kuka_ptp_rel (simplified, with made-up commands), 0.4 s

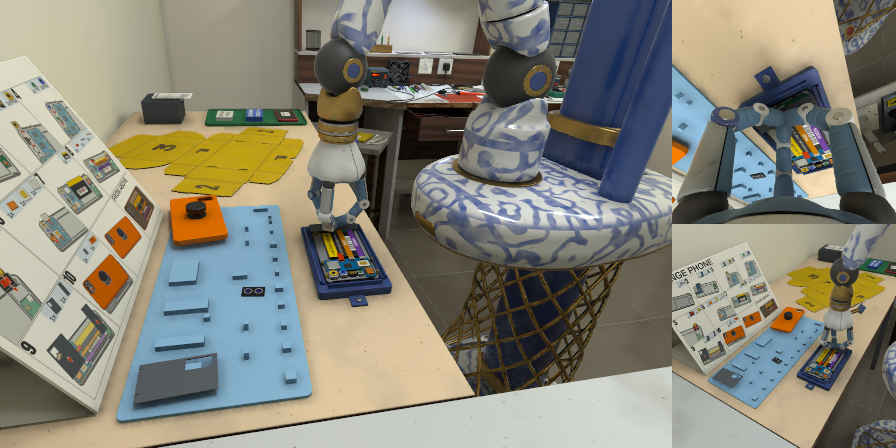R joints 10 22 10 135 -8 23 -105, 379 -4 28, 0 1 -100, -37 93 1, 0, tips 0 -8 133, 6 3 134, -7 4 134. Torso joints 505. Base. Camera 616 563 360, -35 -81 -47, -93 37 5

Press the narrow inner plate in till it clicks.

PTP_REL {A1 -0.39, A2 1.73, A3 -0.53, A4 -0.19, A5 -0.65, A6 -1.48, A7 0.47}
